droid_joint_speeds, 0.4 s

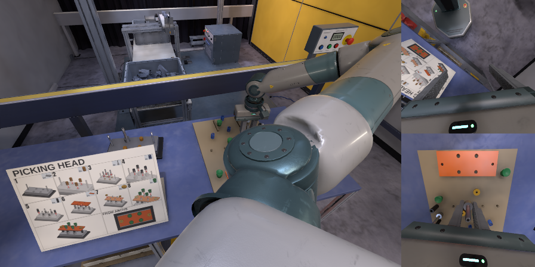R joints 70 120 -103 117 -95 59 -125, 180 -677 124, 0 0 -100, 85 53 0, 26. L joints 85 35 -63 119 -81 113 -95, 498 155 367, 0 0 -100, 0 100 0, 128. Torso joints 809. Base. Head -62 45. Camera 90 -75 717, 33 -63 -70, -89 -46 0

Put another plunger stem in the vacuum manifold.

[0.08, -0.48, 0.16, -0.18, 0.00, 0.21, 0.15, 1.00, -0.01, 0.00, 0.00, 0.01, -0.01, -0.01, 0.00, 0.00, 0.007, 0.000, 0.000, 0.000, 0.00, 0.00]
